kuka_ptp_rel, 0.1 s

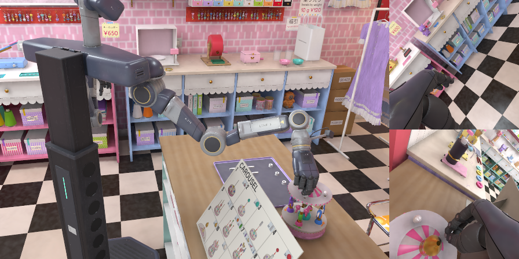R joints 75 62 -10 46 -27 -95 69, 174 -797 181, 0 -2 -100, -80 -60 1, 0, tips 15 41 124, 24 49 125, 6 48 124, -10 41 60, -21 40 55. L joints 21 27 11 122 1 -112 -9, 410 370 218, 0 -1 -100, -92 -39 1, 96, tips 15 12 123, 21 -106 124, 4 -106 125, -13 -107 122, -28 -104 102. Torso joints 617. Base. Camera -817 -964 858, 76 47 -44, 54 -84 3

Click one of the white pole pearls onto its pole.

R: PTP_REL {A1 -0.06, A2 -0.16, A3 0.01, A4 -0.28, A5 -0.03, A6 0.33, A7 0.24}
R: SET_thumb({thumb_x -0.3, thumb_y 2.1, thumb_z -1.5})
R: SET_index({index_x -0.4, index_y -1.4, index_z -0.2})
R: SET_middle({middle_x -0.2, middle_y -0.9, middle_z -0.2})
L: PTP_REL {A1 -0.05, A2 0.03, A3 -0.04, A4 0.00, A5 -0.06, A6 -0.02, A7 0.04}
